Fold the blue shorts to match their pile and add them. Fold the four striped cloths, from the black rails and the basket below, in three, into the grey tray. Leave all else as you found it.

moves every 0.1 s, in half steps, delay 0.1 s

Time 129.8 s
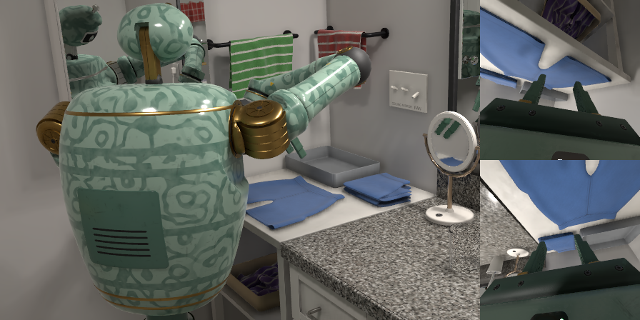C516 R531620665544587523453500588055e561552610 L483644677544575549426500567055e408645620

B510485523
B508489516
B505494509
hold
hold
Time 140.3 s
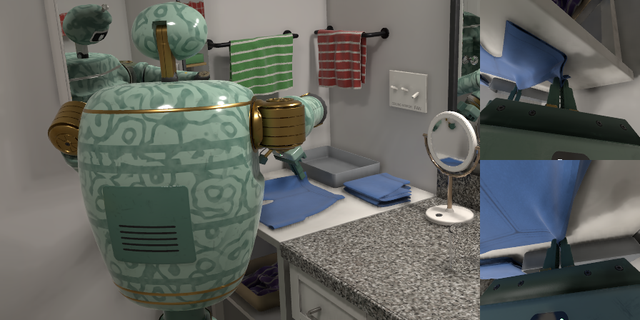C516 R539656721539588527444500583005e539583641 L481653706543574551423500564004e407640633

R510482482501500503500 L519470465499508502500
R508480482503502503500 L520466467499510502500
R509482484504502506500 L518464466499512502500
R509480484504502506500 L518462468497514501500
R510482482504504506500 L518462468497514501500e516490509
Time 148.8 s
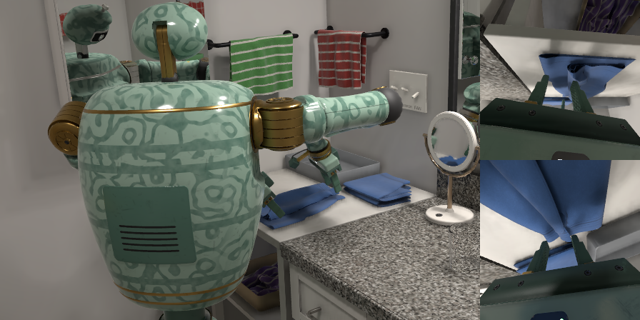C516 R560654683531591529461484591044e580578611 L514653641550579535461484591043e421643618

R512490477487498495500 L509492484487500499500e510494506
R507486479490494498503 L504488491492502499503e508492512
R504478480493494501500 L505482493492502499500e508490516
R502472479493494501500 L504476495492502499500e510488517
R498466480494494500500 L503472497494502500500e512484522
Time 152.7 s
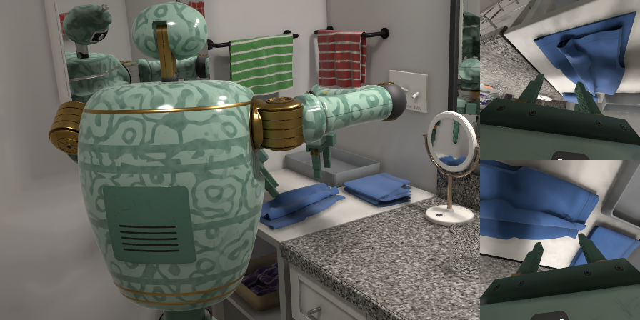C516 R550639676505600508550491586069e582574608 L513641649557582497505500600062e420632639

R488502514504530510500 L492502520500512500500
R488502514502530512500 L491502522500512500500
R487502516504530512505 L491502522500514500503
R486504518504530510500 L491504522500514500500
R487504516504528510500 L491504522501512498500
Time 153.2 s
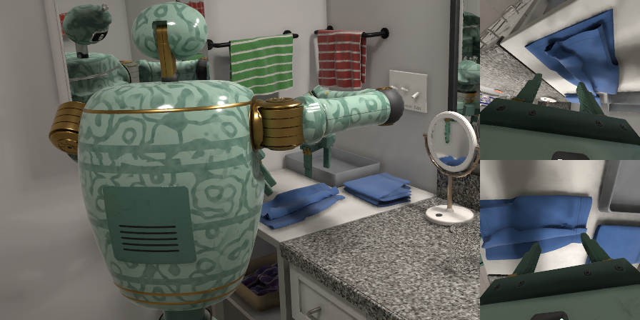C516 R547640680497599511573495568078e581578610 L510641655556582490518500598068e418630643

R487504516504528510500 L490504524501512498500
R488508519502528510500 L491510527500510500500
R486528524501516507500 L493530532500506500500
R482552527501504503503 L495550539
R487562521 L496558531
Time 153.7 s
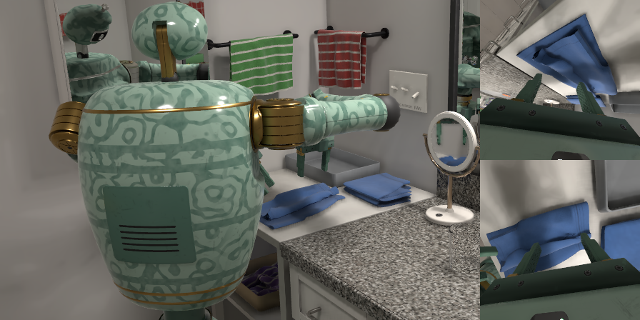C516 R543643686491599515587500549078e578582613 L508645662555582484527500596068e416629644

R494562510 L498552516
R497550501 L498538504e501516481
R500536500 L498526499
R500518500 L498514499
R500504500
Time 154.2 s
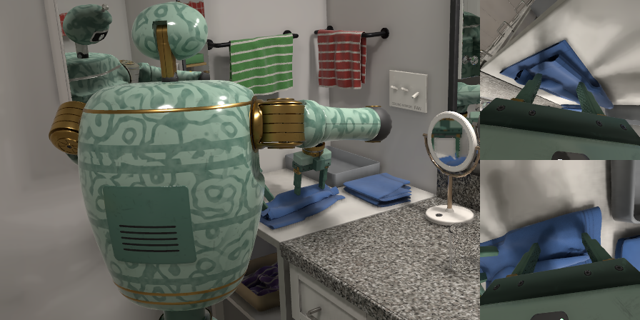C516 R542658689491598515587500549081e574590616 L507658667555582484528500596068e416632641

hold
hold
R502500494500498500500 L502500494500502500500
R504500491500496500500 L506500490500504500500
R505498487500494500500 L509498484500506500500
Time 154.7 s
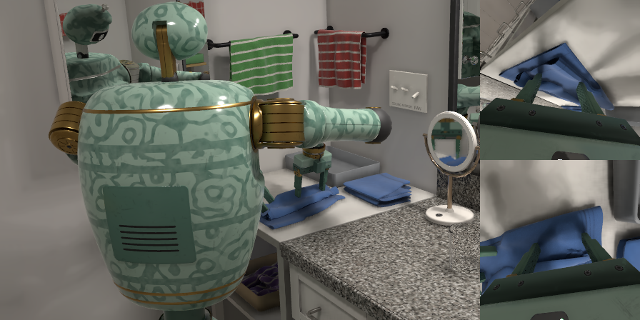C516 R542659688491598515587500550081e575590615 L508658666555582484528500596068e416632640

R506498485500492500500 L510496480500508500500
R509498484500490500500 L514498478500508500500
R510500482500490500500 L514500476500508500500
R510500482500490500500 L513500473500510500500
R510500482500488500500 L513498475500510500500
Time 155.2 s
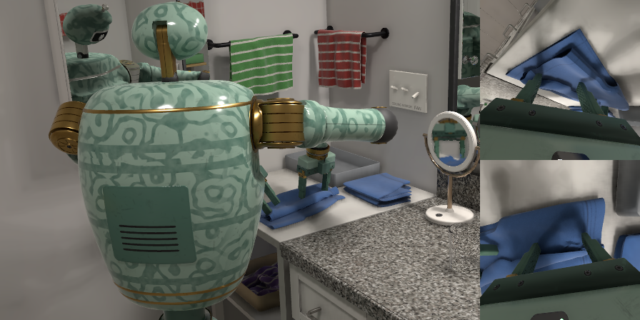C516 R544659684490598514582500557081e577590612 L511658660554582480535500594068e419632640

R510500482500488500497 L514498476500510500500
R508498482500490500496e511488489 L514500476500510500500
R510498482500490500500e509492489 L513500475500508500500
R510498482500490500503e510496487 L513498475500508500500
R508500482500490500500 L513498475500510500500
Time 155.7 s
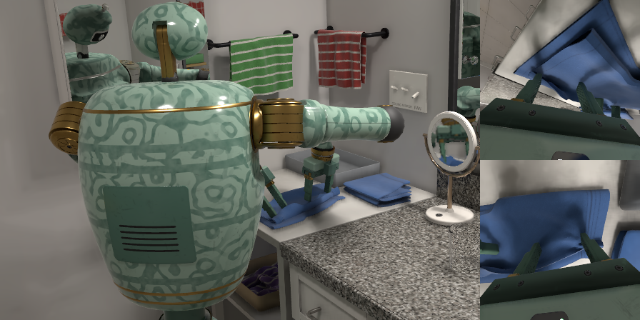C516 R547659680489598513576500565078e580588608 L515658654552582475544500590068e422631639

R510500482500490500500 L513500475500510500500
R510498482500490500500 L513498475500510500500
R510500482500490500500 L513498473500510500500
R510500482500490500500 L514498478500508500500
R507500483498490499500 L513500479500508500500
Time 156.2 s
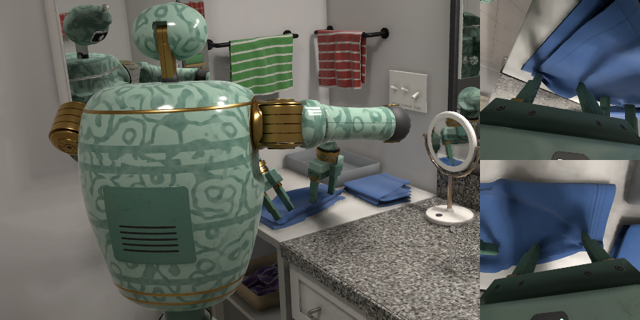C516 R549659675487598513569500572080e583587604 L519658647549582470552500586068e426631638

R507498488498492499500 L510500482501506498500
R504498491500496500500 L505498489501504498500
R502500494500498500500 L502498494
R501500498
hold
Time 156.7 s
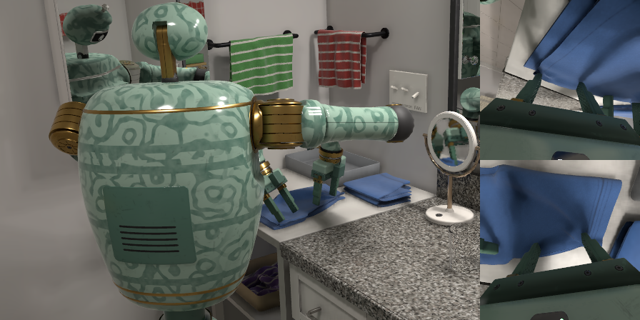C516 R551659672487598511565500576080e584587602 L521658644548582468555500583068e429630637

hold
R498480499 L496482500
R498462499500500500497 L495466502
R497452497500496500500 L491460507499496502500
R495450496500490500500 L489460511501490503500
R491452496500482500500 L485466515501482503500e488498508
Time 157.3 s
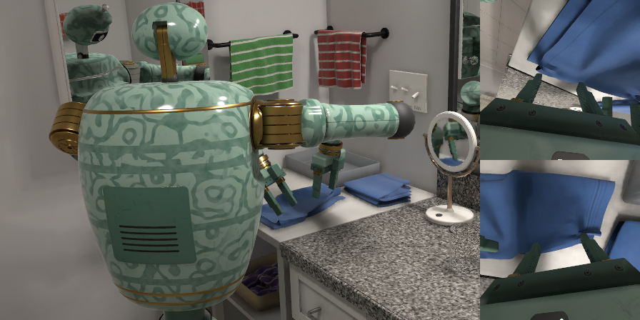C516 R550653672487598511564500577077e585584601 L520652645548582469554500584068e428629639

R488456497500476500497 L482470516501474503500
R486458496500474500500 L480476518500472504500
R484460498500472500497 L478478521500472504497
R483464499500472500500 L475480524500470504500
R480468500498474499497 L473482523501470503500
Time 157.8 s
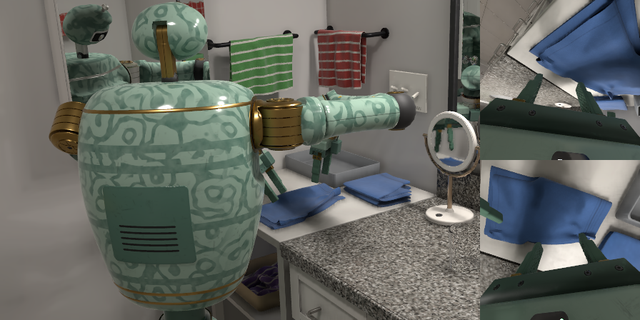C516 R547640672484598509546500589071e585578602 L515644650551584481533501594066e423628642

R478470502498474499500 L470486524501472503500
R476474501500472500500 L466488525498472504500
R473478502500472500500 L465490527500472504500
R472482504500474500495 L464490528500472504497e476504505
R472486504500476500500 L462494528501474503500
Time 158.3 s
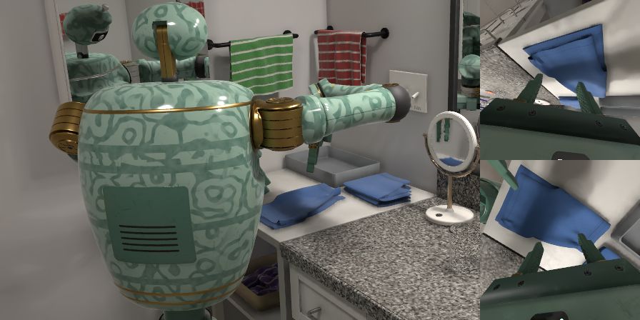C516 R541633672483598504522500598068e583574606 L506641657552585496506501600065e416629645

R473492502500478500500 L463496526501476503500
R477494503500482500500 L469498522501480503500
R484496502500486500500 L476500516501486503500
R491498501 L488500508499492502500
hold
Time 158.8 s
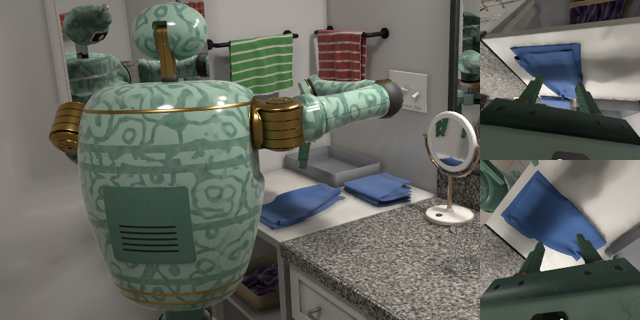C516 R535631673483599500502500600063e580573611 L497640664550586508485500599062e409630646

hold
hold
hold
B499501494
B498504483
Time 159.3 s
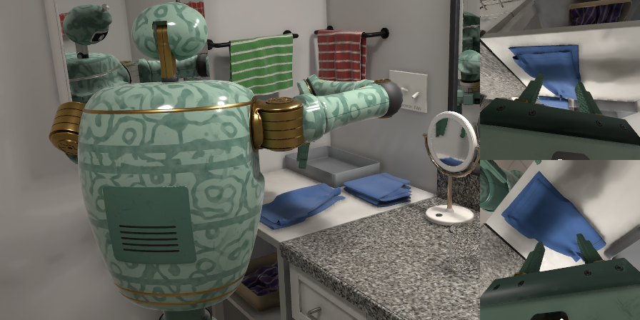C516 R535631673483599500502500600063e580573611 L497640664550587508484500599062e409629646

L499498497 B497508472
B495511461
B494514452
B494517442
B493519434
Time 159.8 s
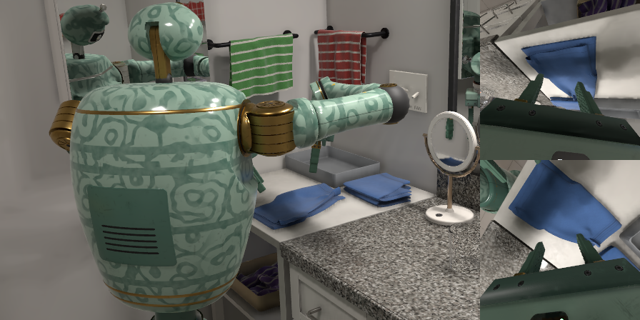C516 R543631660483598503516500599063e580573594 L505640656550587501498500600062e414629650

B492520430
B492521426
B492522422
B491521423
B491521424
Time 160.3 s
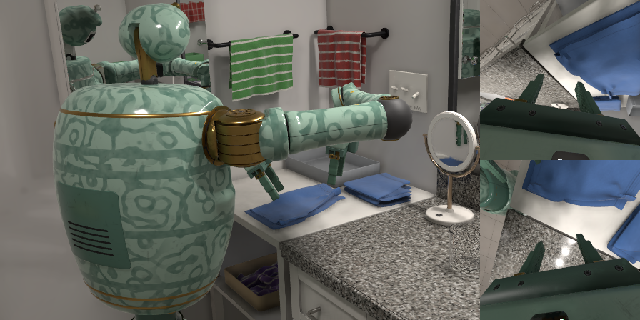C516 R554631630484598507543500590063e571573558 L516640637548587487526500597062e427629656

B492520430
B493519434
B494517441
B494514450
B495511459
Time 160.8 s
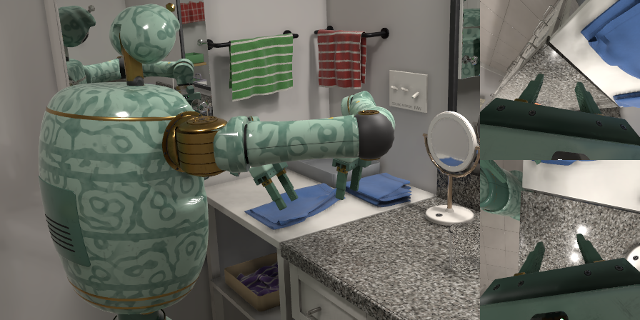C516 R556631601487598511564500577063e554573526 L521640617544587475549500587062e440629658

B496508470
L500500500 B498505482
B499502493
hold
hold
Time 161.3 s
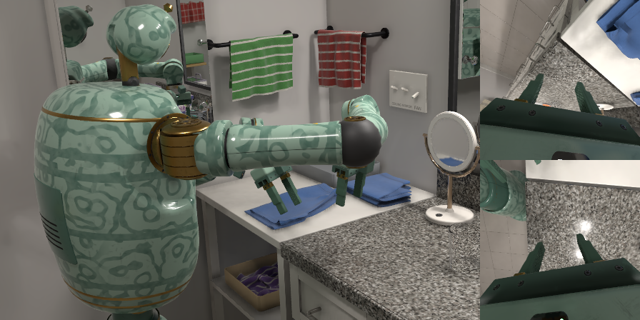C516 R556631592488598512570500572063e546573515 L522640611541587472556500583062e446629658

hold
L503500508502500501500
L515500537508502501500e503496503
L530500584517506501500e505492504
L537502635524510506500e510488508
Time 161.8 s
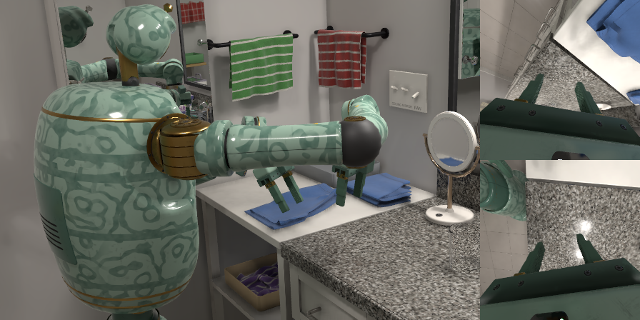C516 R555631592488599512570500572063e546573515 L524640617541588475557497582062e446629659

L530506673528516512500e512482512
L512510685526522515500e514478512
L490516680518530518500e514478514
L470524661509534519500e512480514
L460528628503536519500e511482511
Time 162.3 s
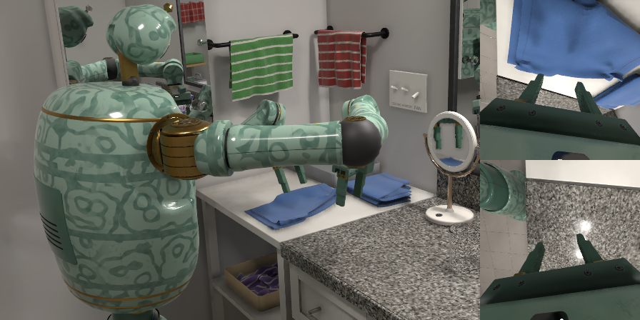C516 R555631592488599512570500572063e546573515 L527643663524596485574492566062e449624662

L461524588498532514500e510484508
L472516551497524507500e505490504
L484508524499512502500e501496503
hold
hold
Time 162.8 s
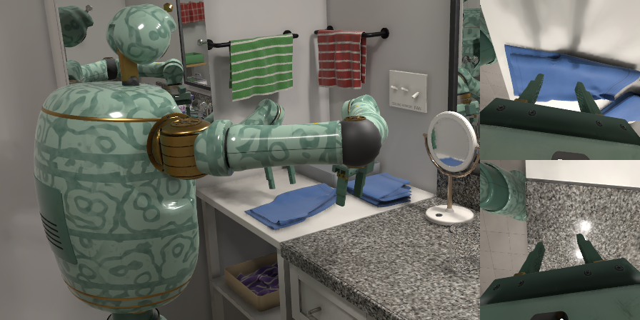C516 R556631592488599512570500572063e546573515 L520647680512597479587500549062e451620664

hold
L500498500500500500500
R496500505502500501500
R490500513505498504500
R483500521508496506500e501500507
R477498529512496507500e501496507
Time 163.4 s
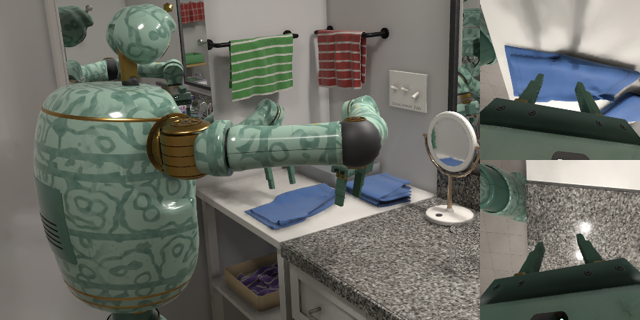C516 R555631594486598514569500572063e546573516 L520647680512597479587500549062e451620664

R470496540513496510500e502498512
R463496547516496513500e502500516
R457494556522496516500e502500516
R452492564525498519500e502502520
R447486569528500522500e503502525
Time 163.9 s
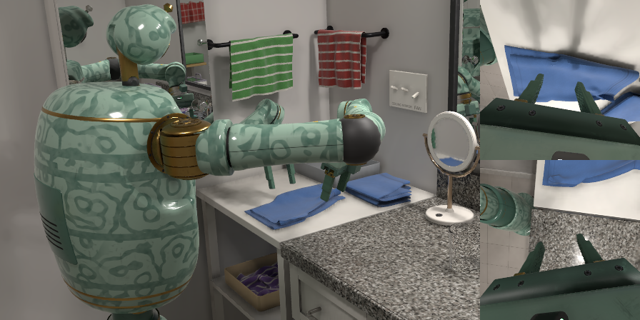C516 R546630605476593527567496574063e546573520 L520647680512597479587500549062e451620664

R444480577529502525500e502502527
R444474583530506526500e501502529
R444468587533512529500e500502530
R447462591534516532500e500502530
R453460591532522533500e500502532
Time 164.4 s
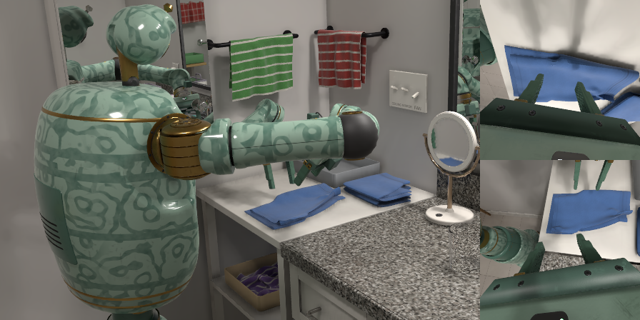C516 R532625627458575551571492570063e547573528 L520647680512597479587500549062e451620664

R464458591529528534500e498502536
R477456592528534536500e497502538
R491460589524540536500e496504542
R507470587520546536500e494504541
R522482578514552534500e493504543
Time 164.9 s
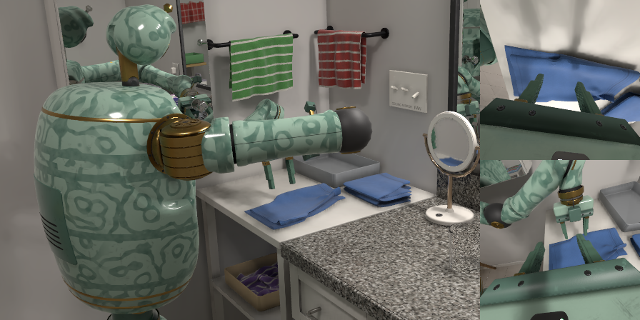C516 R524614653458544579589502546063e546573539 L520647680512597479587500549062e451621664

R536498569508558532500e492504540
R547514559501562529500
R555534545492564525500e488500545
R556550526486564522500e487500542
R559568505479566519500e485504546
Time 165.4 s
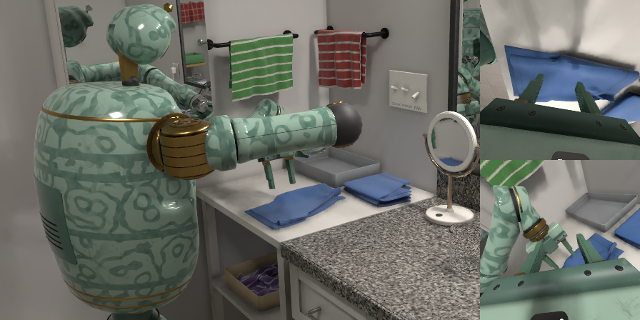C516 R534616670495533594596528495063e544573551 L520647680512597479587500549062e451620664

R556578486472566514500e483500545
R550584469467564512500e481498546
R544580456462562512500e480496544
R536572444462562514500
R529560441466562518500
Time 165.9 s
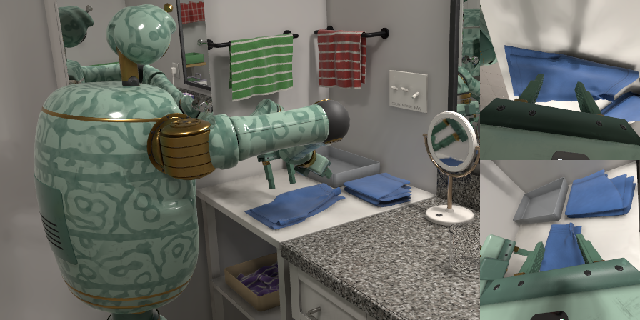C516 R549636666540558571570531436063e539573562 L520647680512597479587500549062e451620664

R522548442471564523500
R513534449478564528500e477496540
R502522460486564529500e476492538
R493512469493566532500e476490531
R485504479499566534500e478496532
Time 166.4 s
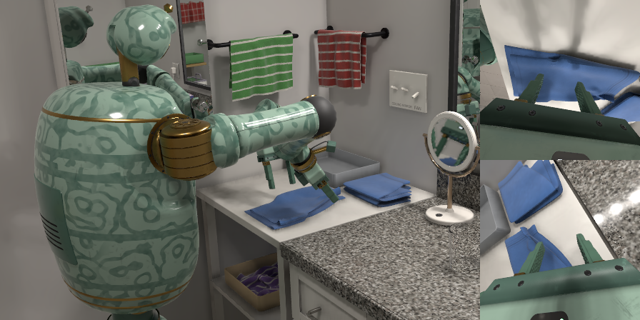C516 R554648651553581527515522404063e533572572 L520647680512597479587500549062e451621664

R477498488502566536500e478492528
R471494497503562534500e478494528
R468488504504556532500e479496524
R465486507505552530500e482500523
R464484509506548528500e484496517
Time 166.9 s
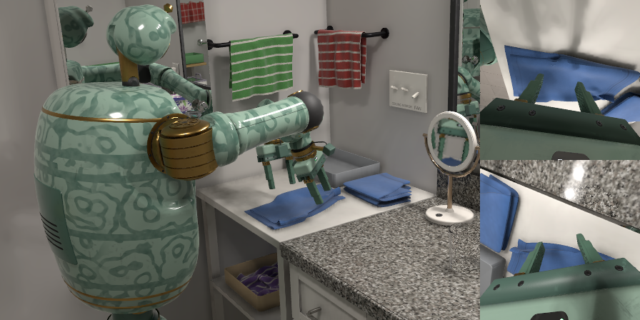C516 R547648649533595503452519414063e528571580 L520647680512597479587500549062e451621664

R463486511504540526500e485496515
R466484514505536524500e488498514
R469484513504530521500e490500513
R474484511501524518500e489498511
R476486510502520516500e491498511
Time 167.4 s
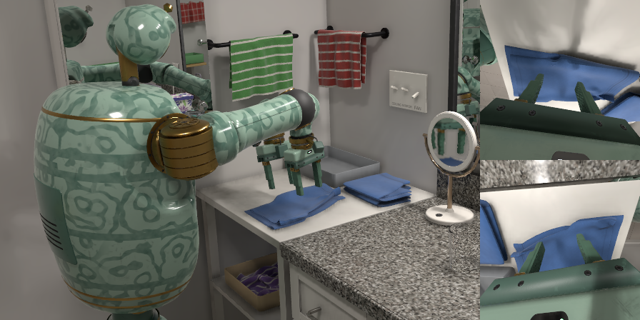C516 R538643652510600499420507440063e524570584 L520647680512597479587500549062e451621664

R482490508502516512500
R490492504501510507500
R493496501
hold
R500498500500500500500
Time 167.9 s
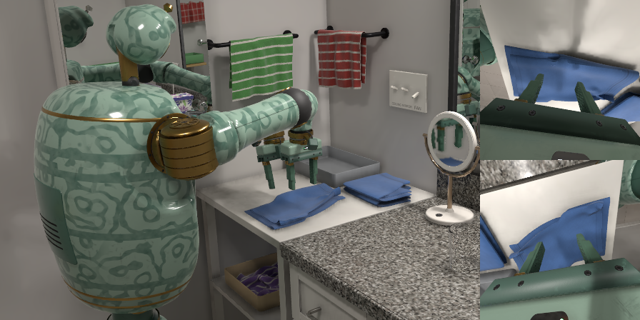C516 R534641654500600500413500451063e522569585 L520647680512597479587500549062e451620664

hold
hold
R498508499 L501502498
R497516501 L501504498e496498509
R498522504 L501508498e493498512
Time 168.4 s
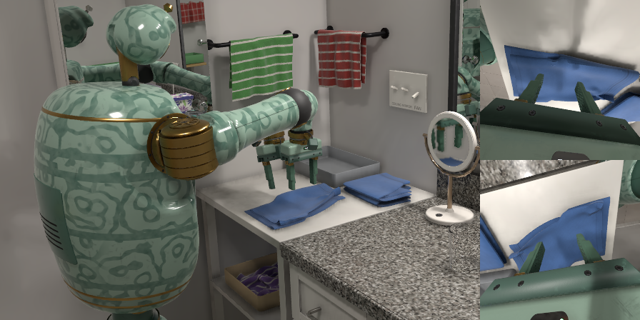C516 R534641655500600500413500451063e522570585 L520647680512597479587500549062e451620664

R498526504 L500512500e494500508
R499532502 L500516500
R501536503 L500518500
R499536502 L500522500
R497536501 L500524500
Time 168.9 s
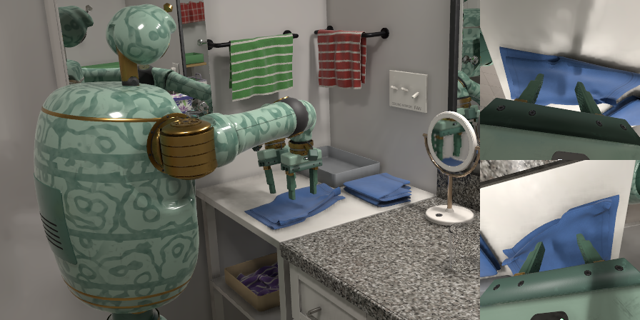C516 R534650655500600500413500451063e520576587 L520651680512597479587500549062e449621665

R500534500 L498524499
R501530498 L499524497
R500524500 L498522499
R500518500 L500516500
R498508499 L500508500
